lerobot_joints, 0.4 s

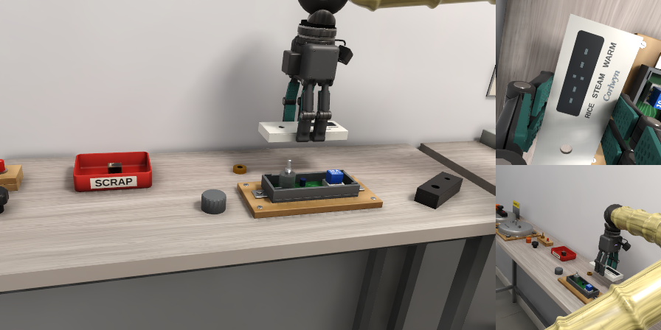R joints 128 30 64 98 -58 -81 -22, 731 -65 942, 1 1 -100, -98 18 0, 57. Torso joints 402. Camera 126 376 1183, 80 -44 -40, -45 -89 7
{"j1.pos": 128.0, "j2.pos": 30.0, "j3.pos": 63.6, "j4.pos": 97.7, "j5.pos": -58.5, "j6.pos": -81.0, "j7.pos": -21.8, "grip.pos": 51, "t1.pos": 402.3}

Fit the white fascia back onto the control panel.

{"j1.pos": 131.6, "j2.pos": 30.3, "j3.pos": 65.4, "j4.pos": 107.1, "j5.pos": -56.3, "j6.pos": -79.4, "j7.pos": -13.6, "grip.pos": 49, "t1.pos": 403.2}
